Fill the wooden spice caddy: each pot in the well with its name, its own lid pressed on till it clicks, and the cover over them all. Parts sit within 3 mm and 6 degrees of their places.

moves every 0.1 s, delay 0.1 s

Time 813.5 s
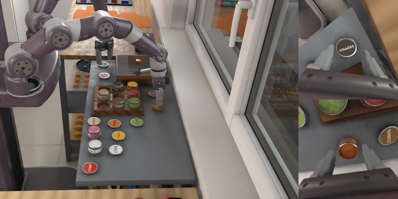C534 R521713568508600500491501600068e462619545 L450719664500600500564500577070e429596648

R500510500
R499506499
hold
hold
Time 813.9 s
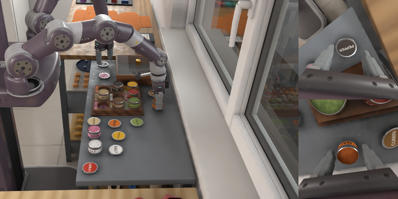C534 R522716568508600500491500600068e462622546 L450719664500600500564500577070e429596648

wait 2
R499499499501500500460
R499499499501500500460
R499499499500500499460
R499499499500500499490
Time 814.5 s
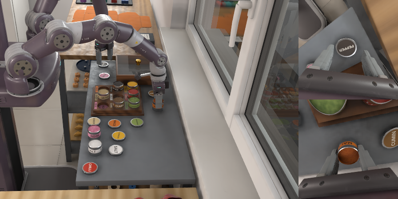C534 R521716568508600501491500600049e462621545 L450719664500600500564500577070e429596648

R499497499500500500490
R497487499500500500490
R493474501
R482467506500496500500
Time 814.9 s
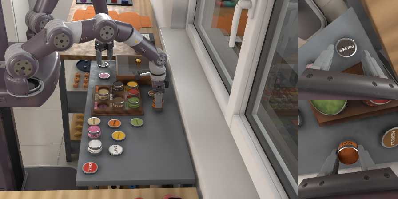C534 R521712568509600501491500600048e460617545 L450719664500600500564500577070e429596648

R470466511500492501500
R461471515500488501500
R456479518500485501500
R454485519500483501500
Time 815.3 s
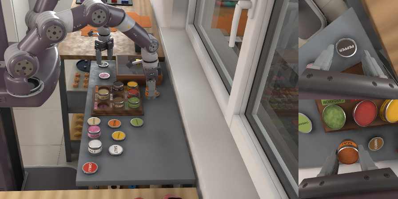C534 R508700573510600502478500597048e450602547 L449719664500600500564500577070e429596648

R453489519500482501500
R452493520500482501500
R452495520500483501500
R452497520500483501500
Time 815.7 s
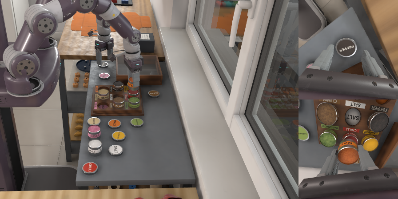C534 R488696582509600504453500588048e439593550 L450719664500600500564500577070e429596648

R451499520500482501500
R452502520500482501500
R454504520500483500500
R461508517500486500500
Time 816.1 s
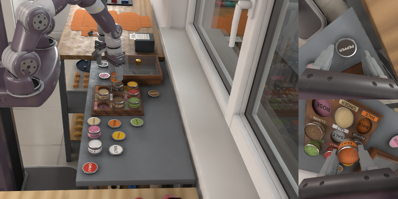C534 R468697590507600506432501573048e428589554 L450719664500600500564500577070e429596648

R471509512500490501500
R483506506501494501500
hold
hold
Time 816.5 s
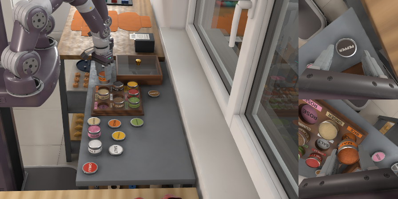C534 R457700595506600507423500564048e426590557 L450719664500600500564500577070e429596648

hold
R499511500
R498522501
R499523500
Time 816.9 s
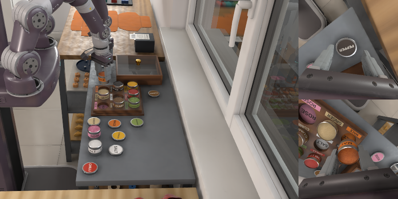C534 R457703595506600507423500564048e427593559 L449719664500600500564500577070e429596648

R499518499
R499513499
R499510499
R499508499
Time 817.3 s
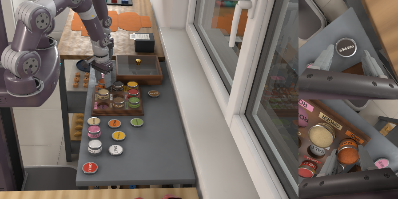C534 R457711595506600507423500564048e429597561 L450719664500600500564500577070e429596648

R499507499
R499504499
hold
hold
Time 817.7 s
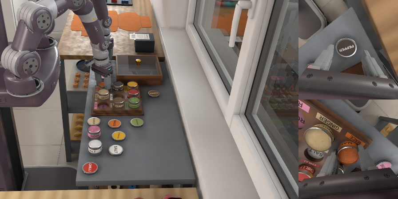C534 R457714595506600507423500564048e430598562 L450719664500600500564500577070e429596648

R499500499500500500520
hold
hold
hold
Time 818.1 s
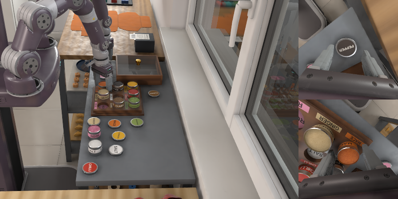C534 R457714595506600507423500564068e430599562 L450719664500600500564500577070e429596648

R500492499
R500480499
R499474489
R498475471
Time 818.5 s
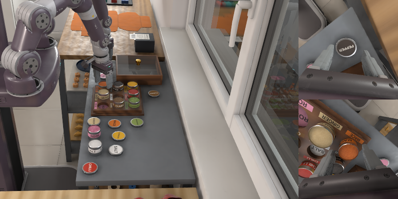C534 R457707594506600507423500564068e428594559 L450719664500600500564500577070e429596648

R498482456499500501500
R498488449e500481474 Le499500500
R498493449498500501500
R497496449498500501500
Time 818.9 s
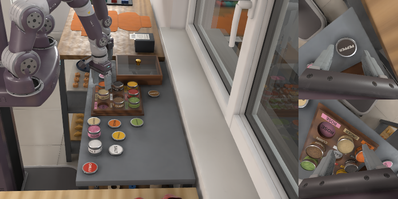C534 R457702574505600506423500564068e427585547 L450719664500600500564500577070e429596648

R497499448498501501500
R497499447497501501500
R497500446497500501500
R497501447498500501500
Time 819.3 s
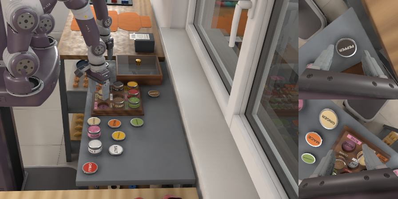C534 R457701552503600504423500564068e428582535 L450719664500600500564500577070e429596648

R497502447498500502500
R497502447
R497504447497500501500
R497506448
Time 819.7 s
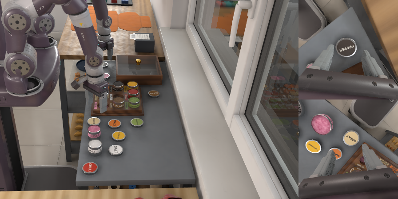C534 R457703529501600503423499564068e429581523 L450719664500600500564500577070e429596648

R497507454
R497509462498500501500
R498508475
R499504488
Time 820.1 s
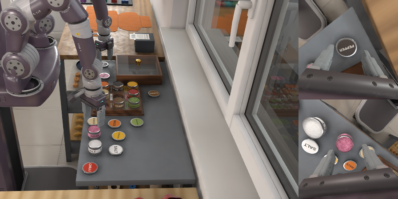C534 R456706513500600502423499564068e432584514 L450719664500600500564500577070e429596648

hold
hold
hold
R499509499499500500500e503508501
